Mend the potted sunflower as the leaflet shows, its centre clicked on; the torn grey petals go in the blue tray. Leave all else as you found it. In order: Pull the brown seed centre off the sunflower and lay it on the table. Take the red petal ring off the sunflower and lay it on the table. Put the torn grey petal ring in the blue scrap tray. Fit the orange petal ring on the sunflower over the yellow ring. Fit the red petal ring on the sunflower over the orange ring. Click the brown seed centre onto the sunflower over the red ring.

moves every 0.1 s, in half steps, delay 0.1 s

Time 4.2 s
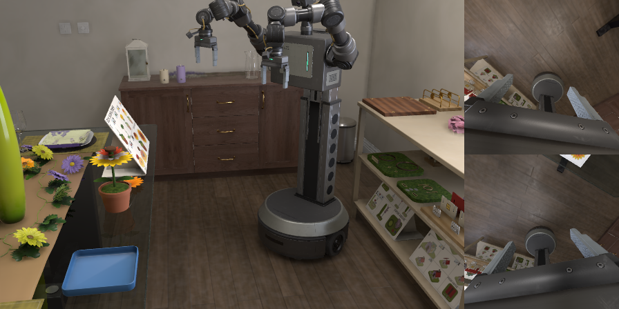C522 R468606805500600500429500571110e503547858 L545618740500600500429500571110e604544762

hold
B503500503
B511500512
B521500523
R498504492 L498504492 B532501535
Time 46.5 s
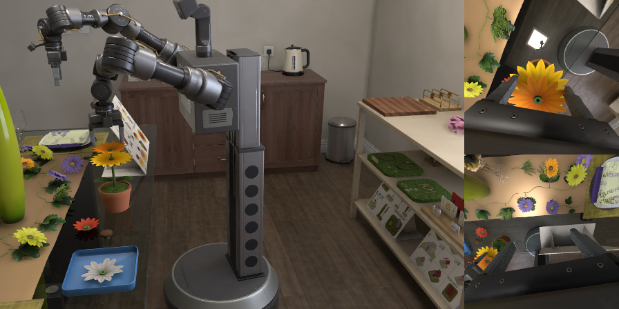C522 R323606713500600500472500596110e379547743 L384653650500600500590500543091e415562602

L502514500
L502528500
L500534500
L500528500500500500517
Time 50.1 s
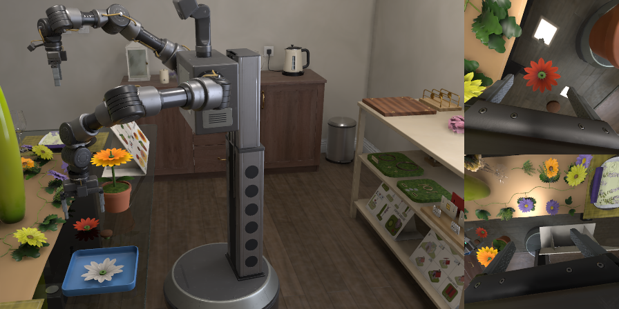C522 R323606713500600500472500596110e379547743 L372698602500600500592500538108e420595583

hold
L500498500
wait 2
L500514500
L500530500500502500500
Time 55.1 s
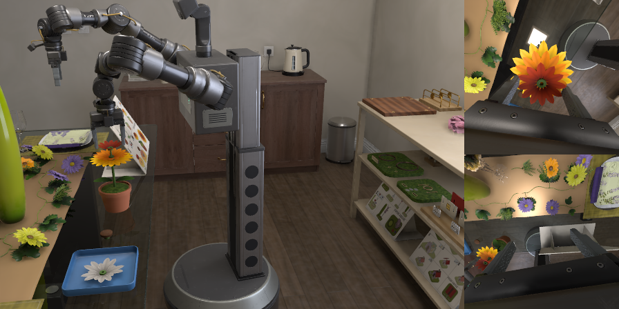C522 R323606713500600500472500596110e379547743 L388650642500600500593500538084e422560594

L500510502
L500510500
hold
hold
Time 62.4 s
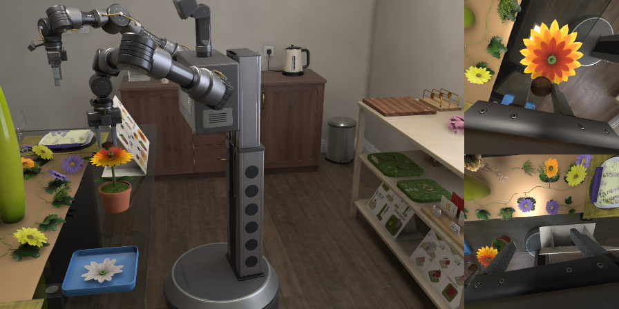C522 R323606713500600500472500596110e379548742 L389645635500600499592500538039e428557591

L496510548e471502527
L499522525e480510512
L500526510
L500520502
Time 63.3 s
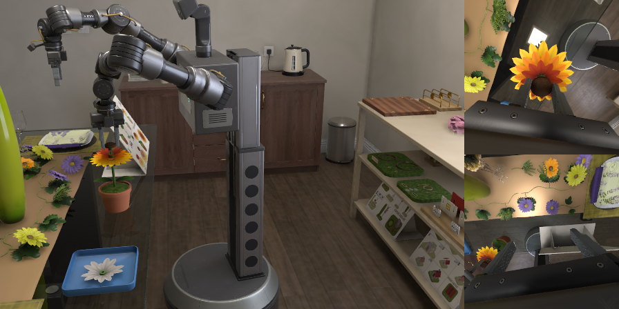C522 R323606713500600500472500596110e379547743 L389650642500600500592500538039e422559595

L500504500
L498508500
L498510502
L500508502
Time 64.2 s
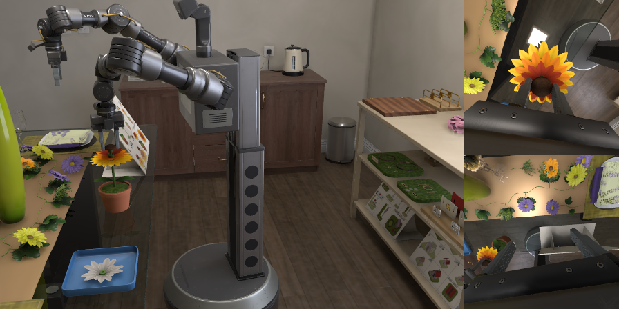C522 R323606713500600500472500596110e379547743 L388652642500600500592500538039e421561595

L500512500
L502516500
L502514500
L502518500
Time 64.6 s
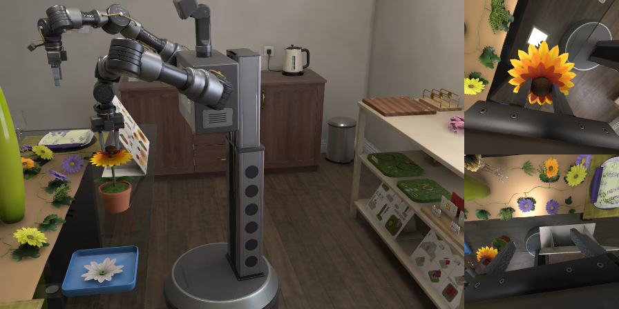C522 R323606713500600500472500596110e379547743 L388654642499600500592501538039e421562595

L500524500
hold
hold
L502514498
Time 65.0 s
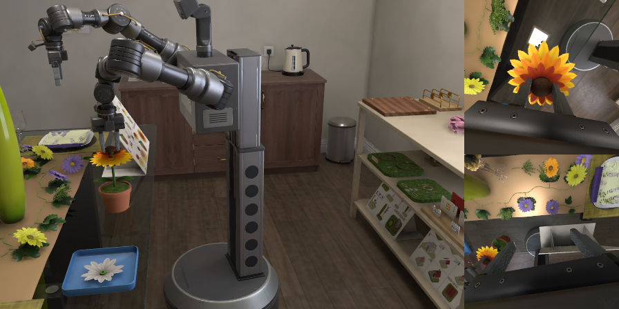C522 R324606713500600500472500596110e379547743 L388654642499600499592501538039e420562595

L502506498
L502500500
L502494500
L502492500
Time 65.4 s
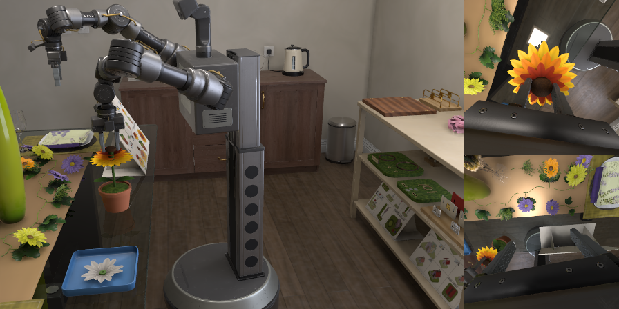C522 R323606713500600500472500596110e379547743 L388654642499600500592501538039e421562594

hold
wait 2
L500496502
L500498502500500500530
hold
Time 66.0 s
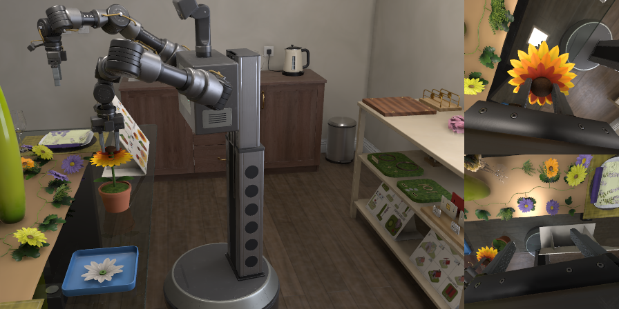C522 R323606713500600500472500596110e379547742 L388654642499600500592501538039e421562595

L502500500
hold
hold
hold
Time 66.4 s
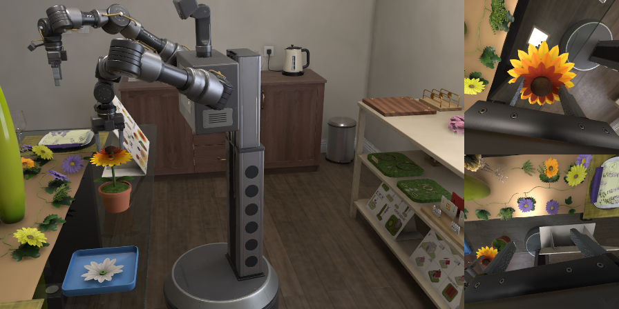C522 R323606713500600500472500596110e379547743 L388654642499600500592501538069e421562594

L500498500
L500482500
L502462500
L507438505e524456507
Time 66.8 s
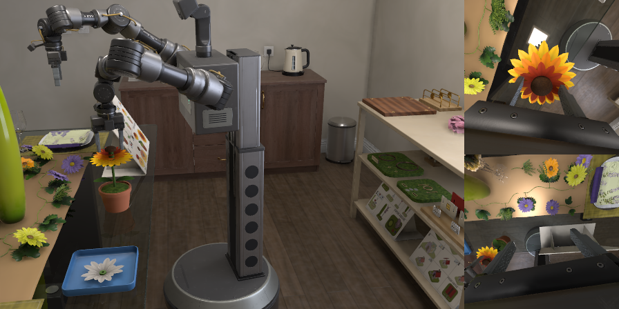C522 R323606713500600500472500596110e379547743 L388650642499600500592501538069e422560594

L515424511500500500540e531446510
L530422524
L544430536
L554440544
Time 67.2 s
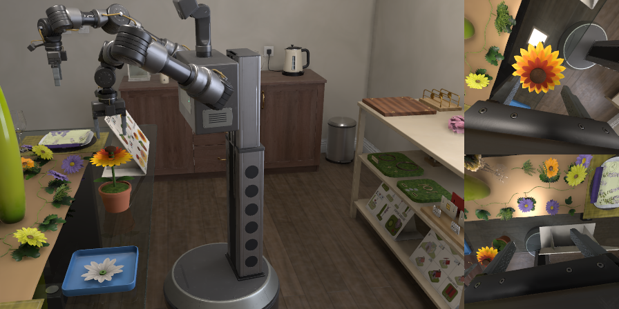C522 R323606713500600500472500596110e379547743 L394635646499600500592501538103e429550597

L556450545
L547462539
L534476528
L517488513
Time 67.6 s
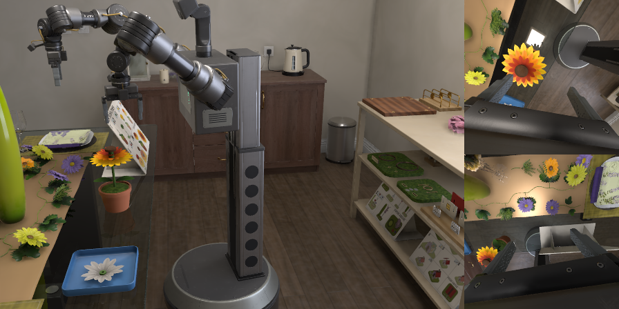C522 R323606713500600500472500596110e379547743 L403627653499600499592501538109e432543600

hold
L500500500
hold
hold
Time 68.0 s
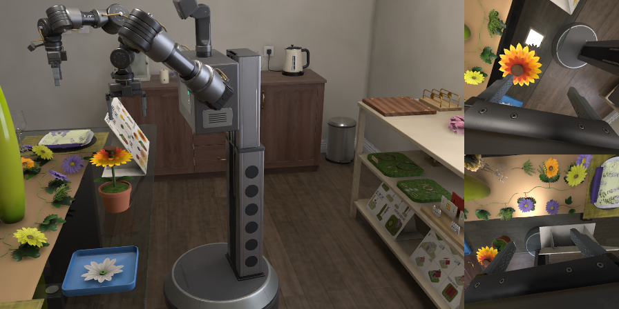C522 R323606713500600500472500596110e379547743 L404626654499600500592501538109e433543600

hold
hold
hold
hold
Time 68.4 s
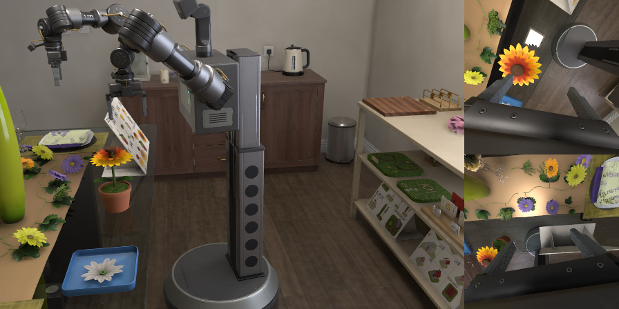C522 R323606713500600500472500596110e379547743 L404626654499600500592501538109e433543600

hold
hold
hold
hold
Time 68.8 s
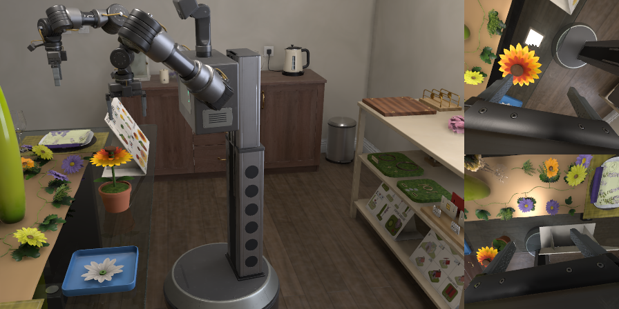C522 R323606713500600500472500596110e379547743 L404626654499600500592501538109e432543600

done
